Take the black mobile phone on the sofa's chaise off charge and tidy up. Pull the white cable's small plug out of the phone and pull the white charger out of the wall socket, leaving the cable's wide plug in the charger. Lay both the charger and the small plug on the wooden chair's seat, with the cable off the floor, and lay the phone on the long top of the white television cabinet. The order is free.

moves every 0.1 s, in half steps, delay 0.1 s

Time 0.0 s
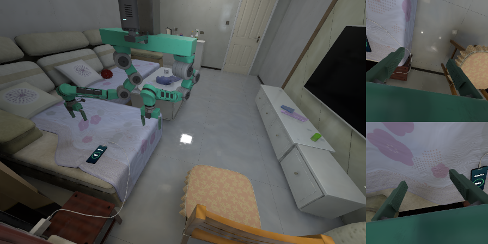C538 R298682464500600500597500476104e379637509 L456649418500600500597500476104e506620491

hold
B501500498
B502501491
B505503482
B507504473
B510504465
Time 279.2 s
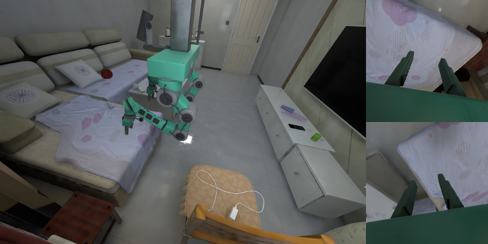C538 R428673544485599506461500408050e524647532 L409678432480598503485500401060e507652414

R460580482497492492500 L466568555498504490500
R456590480498490490500 L465576561498504490500
R456592480495490491500 L465580561498506490500
R456592480495490491500 L465580561499506488500
R457594479497490492500 L466580564499506488500
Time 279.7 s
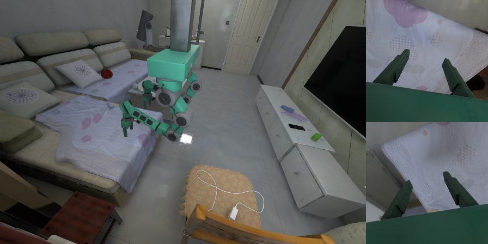C538 R418693540492600503468501405080e515652533 L401695445489599501481499402080e495656414

R459588480497492492500 L466576559498504490500
R466578483496492494500 L471572550500504491500
R475562488497494496500 L478562540499504493500
R487546494 L488546525
R496536496501498498500 L495534515501502498500
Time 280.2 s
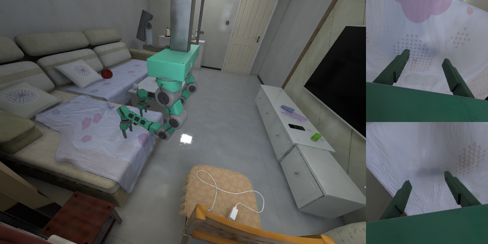C538 R409714536499600500475500403080e504655534 L393714459499600500477500403080e480659420

R499528497 L497528505
R497526496 L498526504
R496526498 L496526503500500500500
R497526501 L499526502
R499522502 L500524500
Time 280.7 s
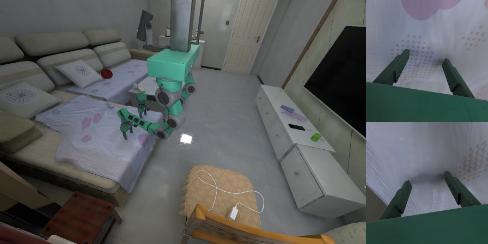C538 R408723535500600501476501403080e502657533 L392722461500600500476500403080e478659421

R502520501498500499500 L500522500
L500512500
R503510499500500500500
hold
hold
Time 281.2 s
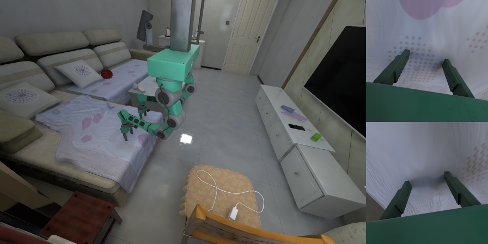C538 R407725535500600500476500403080e502657534 L392725461500600500476500403080e477660421

R509510495 L504510496
R518510491 L509510491
R529510483 L516510486
R538510477 L524510478
R544510475 L529510472
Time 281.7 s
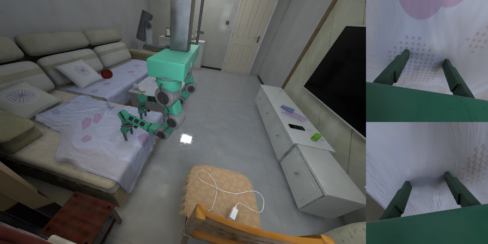C538 R408725534499600500476500403080e505657533 L392725461499600501476500403080e479660420

R546510474 L533510469
R544510475 L534510472
R543510477 L533510474
R543510477 L533510474
R543510477 L533510474
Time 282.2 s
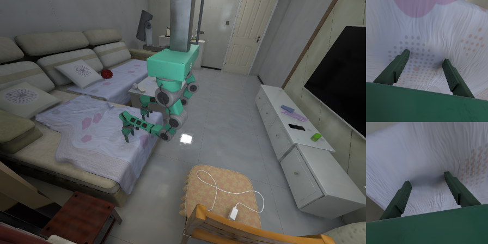C538 R416725529498600501476500403080e512657534 L396725457499600501476500403080e485660418

R540510478e523506503 L530510475
R537510480 L526510479
R527510486 L521510484
hold
hold
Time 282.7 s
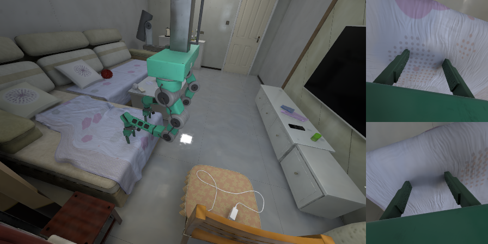C538 R421725526498600501476500403080e517657534 L400725454498600501476501403080e489660416

hold
hold
hold
hold
hold
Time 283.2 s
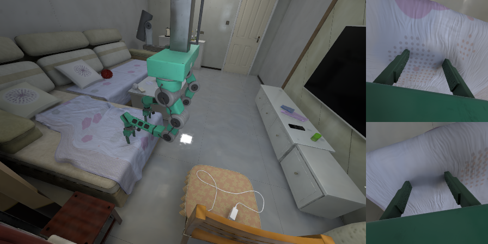C538 R421725526499600500476500403080e517657534 L400725454498600501476500403080e489660416

hold
hold
hold
hold
hold
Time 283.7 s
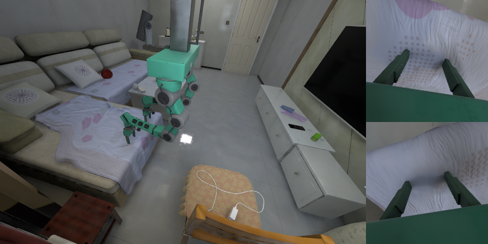C538 R421725526499600500476500403080e517657534 L400725454498600501476500403080e489660416

hold
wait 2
R514498494 L513498491
R512484495 L511486492
R506464496 L506464496
R496446503 L496446503
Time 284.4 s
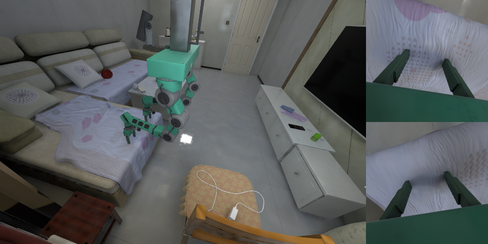C538 R423724525500600500476500403080e517657534 L401724453500600500476500403080e489660416

R494438508 L491436505
R499436511 L499436497e500498500
R519432516501500503500 L515432483501500503500
R535426524502500505500 L529428469502500505500
R549422531501500507500 L539422461501500507500
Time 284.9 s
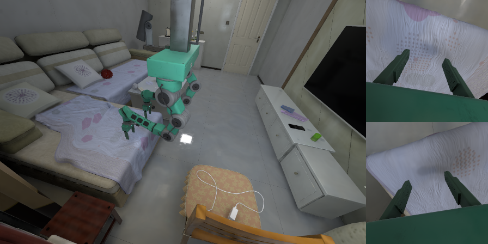C538 R423708528499600500476500403080e519654534 L401708452499600501476500403080e489658416

R554420536503500508500 L544420457501500507500
R553416537503500508500e561482494 L542416456502500510500
R551418537503500508500e554494491 L540418455502500510500
R548424533503500508500e546498487 L539422457501500507500
R544434528503500508500e538498487 L535432461501500507500
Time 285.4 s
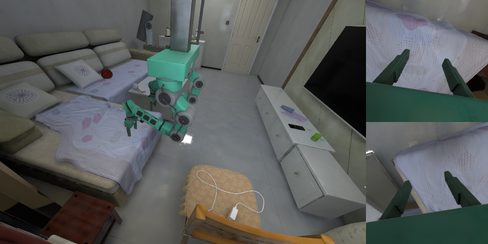C538 R436687536491600502476500403080e533649533 L412687441490599503476500403080e504653412

R533452523e526498488 L525452472
R522470515e512500493 L515470483501500503500
R508486506502500501500 L505486494
hold
hold
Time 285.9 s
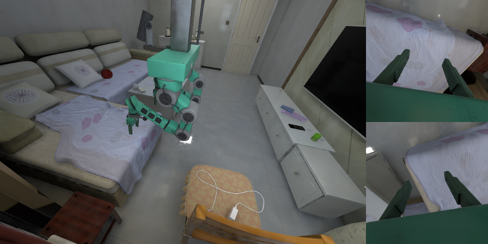C538 R444676541486599503476500403080e540649530 L418676435486599504476500403080e511649411

hold
hold
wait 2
R499496502
hold
hold
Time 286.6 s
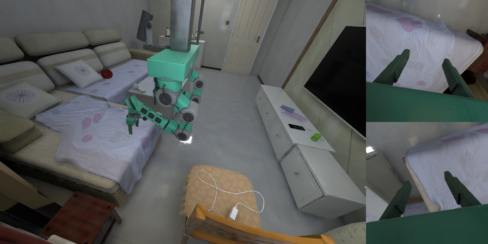C538 R444675541486599504476500403080e540649530 L417676435486599504476500403080e511649411

hold
hold
hold
hold
hold
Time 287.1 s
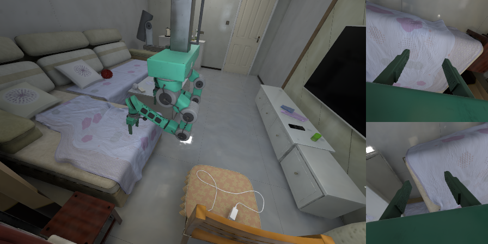C538 R444675541486599504476500403080e539649530 L417676435486599504476500403080e511649411

hold
hold
hold
hold
hold
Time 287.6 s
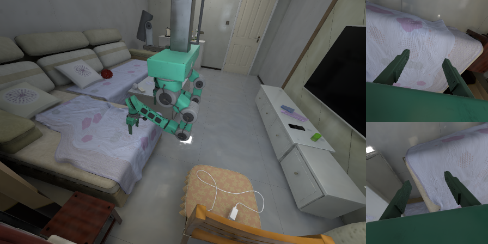C538 R444675541486599504476500403080e539649530 L417676435486599504476500403080e511649411

done
